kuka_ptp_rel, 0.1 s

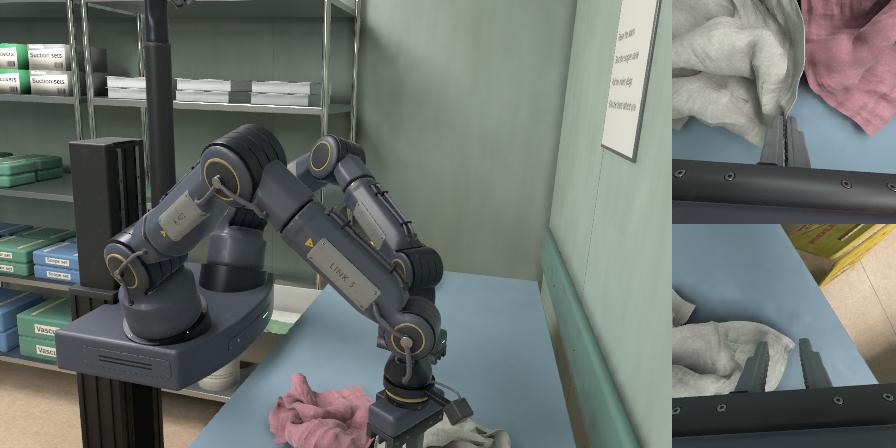R joints 14 49 -3 77 -22 51 30, 552 -342 881, 0 0 -100, -52 -86 0, 31. L joints -33 74 1 56 -20 62 -63, 529 -134 895, 0 -1 -100, -95 31 0, 2. Torso joints 563. Base. Camera 628 -1029 1409, -25 94 -24, 96 27 3

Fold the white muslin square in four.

R: PTP_REL {A1 -0.06, A2 -0.08, A3 0.16, A4 0.53, A5 -0.26, A6 -0.30, A7 -0.56}
L: GRIP(2.2)
